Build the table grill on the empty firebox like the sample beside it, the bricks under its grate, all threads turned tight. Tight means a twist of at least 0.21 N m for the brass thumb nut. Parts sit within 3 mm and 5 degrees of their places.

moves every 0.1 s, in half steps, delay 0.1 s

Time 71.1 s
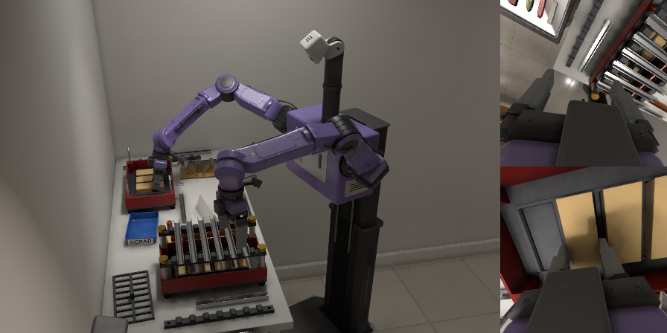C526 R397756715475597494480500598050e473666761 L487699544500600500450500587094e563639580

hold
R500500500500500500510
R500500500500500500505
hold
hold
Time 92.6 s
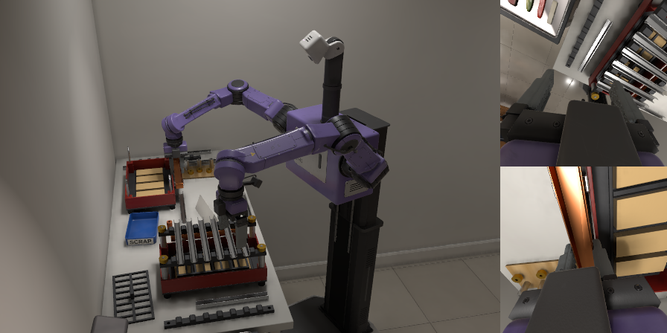C526 R419747728500600500402500479031e484676780 L487699544500600500450500587094e563639580

hold
R500500500
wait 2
R500472502500502500500
R502446508500508500500
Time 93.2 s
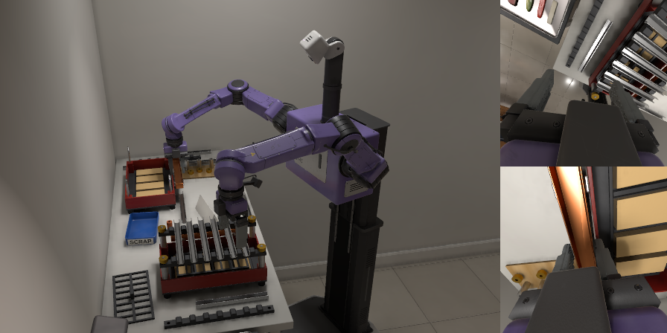C526 R419747728500600500402500479038e484676780 L487699544500600500450500587094e563639580

R503436540500534500500
R507450576500564500500
R510468606500588500500
R511482621500598500500e549606542
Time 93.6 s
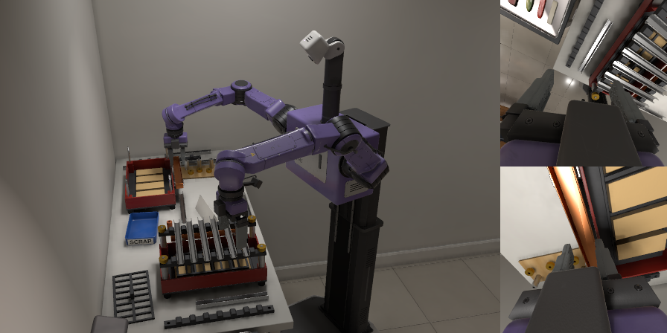C526 R420737734500600500400500498038e488679784 L487700544500600500450500587094e563639580

R510490625500602498500e548596530
R511498627502602498500
R511526612502594498500
R509558594504580499500
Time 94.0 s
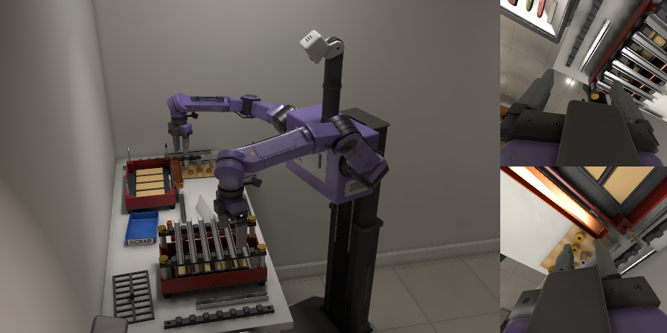C526 R422735756500600498417501556038e497697791 L487699544500600500450500587094e563639580

R506574562504552499500
R504568534502526500500
R500542510
R500520502
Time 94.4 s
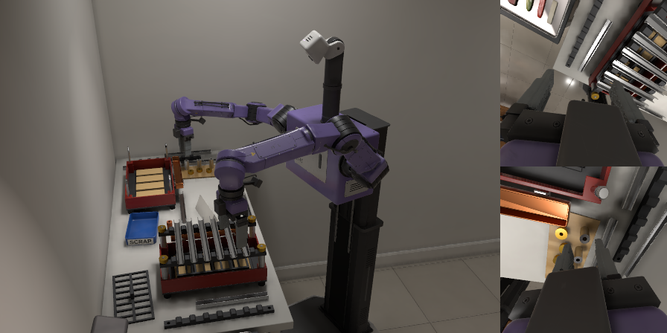C526 R423745769500600499444500583038e503705792 L487699544500600500450500587094e563639580

hold
hold
hold
R502518502e502512498
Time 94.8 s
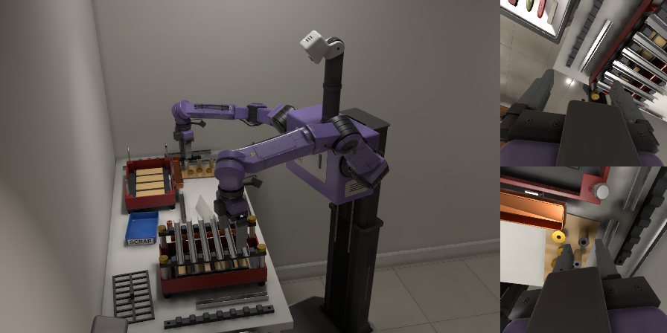C526 R423748769500600500444500583038e503706792 L487699544500600500450500587094e563639580

R502536502e505518497
R504550499e507522496
R502550500e505516497
R502542500
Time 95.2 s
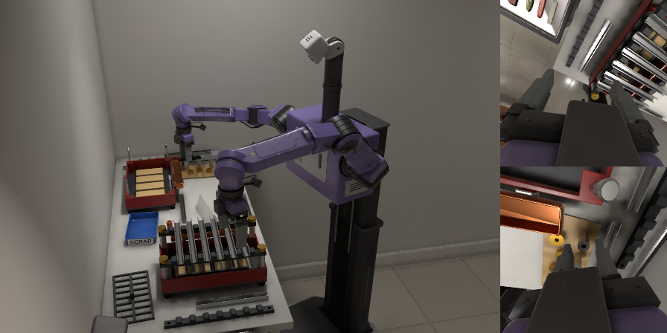C526 R423753769500600500444500583038e504709792 L487699544500600500450500587094e563639580

R500532500
R500518500
hold
hold
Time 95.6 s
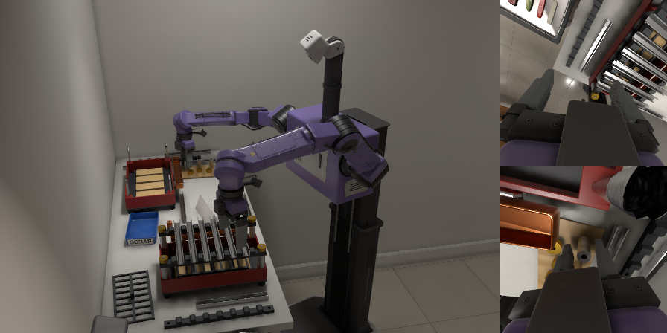C526 R423760770500600500444500583038e505710791 L487699544500600500450500587094e563638580

hold
R500500500500500500477
hold
hold
hold
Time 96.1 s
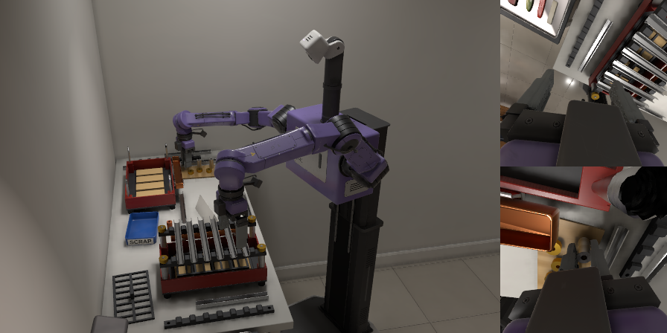C526 R423760770500600500444500583019e505710791 L487699544500600500450500587094e563638580

hold
R500500500500500500495
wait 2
R500476500
R500450500
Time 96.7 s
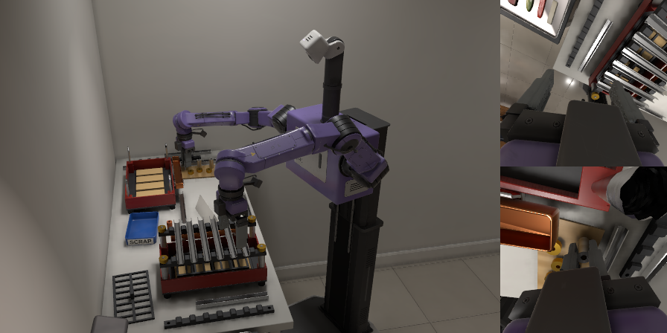C526 R423760770500600500444500583019e505710791 L487699544500600500450500587094e563638580

R500412500
R502392500
R500374498
R495372497
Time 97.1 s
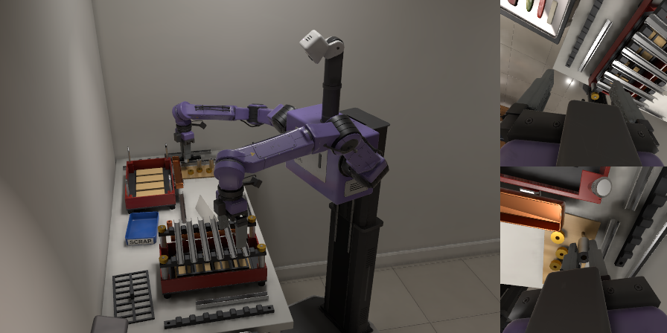C526 R423747770499600499444500583019e504706792 L487699544500600500450500587094e563638580

R476376493
R454388486
R427418476
R409448472
